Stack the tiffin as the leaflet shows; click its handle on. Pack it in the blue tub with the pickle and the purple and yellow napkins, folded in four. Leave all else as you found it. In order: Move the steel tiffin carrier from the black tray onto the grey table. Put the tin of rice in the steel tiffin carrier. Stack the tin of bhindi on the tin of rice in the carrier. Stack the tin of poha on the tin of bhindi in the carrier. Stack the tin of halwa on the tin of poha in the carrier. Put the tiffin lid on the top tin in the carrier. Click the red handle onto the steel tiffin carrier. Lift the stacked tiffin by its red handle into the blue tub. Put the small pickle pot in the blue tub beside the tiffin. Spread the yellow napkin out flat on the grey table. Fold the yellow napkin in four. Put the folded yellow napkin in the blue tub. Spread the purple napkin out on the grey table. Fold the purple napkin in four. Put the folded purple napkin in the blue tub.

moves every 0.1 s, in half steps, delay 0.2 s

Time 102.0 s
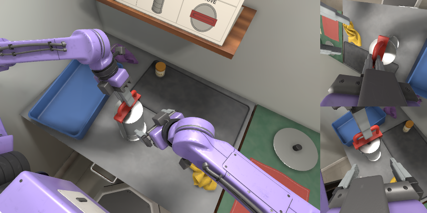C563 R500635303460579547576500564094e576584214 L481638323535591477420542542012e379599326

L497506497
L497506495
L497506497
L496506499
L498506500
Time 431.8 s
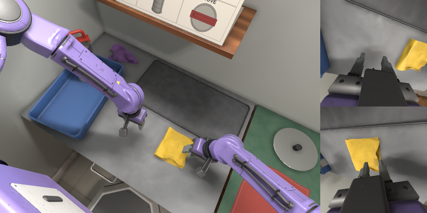C563 R537686293462591517583542464030e583592219 L484682320501600499591499459050e423569335

R549476464491500481500 L558508474499500494500
R547480464491500480500 L558508474
R540486468492498483500 L557508472497500495500
R526490481493498487500 L555510472
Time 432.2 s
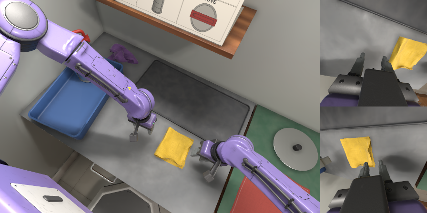C563 R544682288470594514587533463030e585587214 L494683316504600498591496458050e430572334

R514496490 L555510472499502494500
L550508476e536516487
L541506482499500496500e523520492
L526504488e515512494
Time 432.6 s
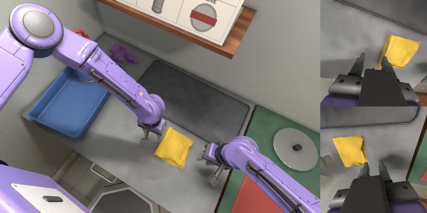C563 R549680285476597510589526462030e586583212 L502685312506600497590493458050e438575332

hold
hold
hold
hold
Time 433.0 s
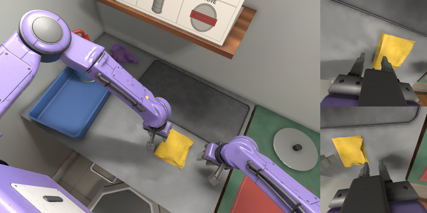C563 R549680285476597510589526462030e586583212 L507686309507600496590492458050e441577330

L500502500500500500494
L502506500
L504514499
L506520499
L508526498
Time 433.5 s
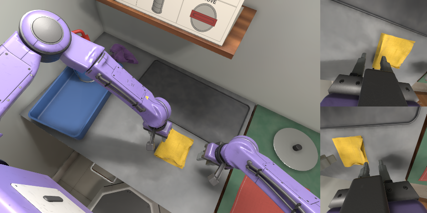C563 R549680285476597510589526462030e586583212 L507686309507600496590492458044e442577330

L510530498500502498500
L509534496
L509534496
L510532498e513526493
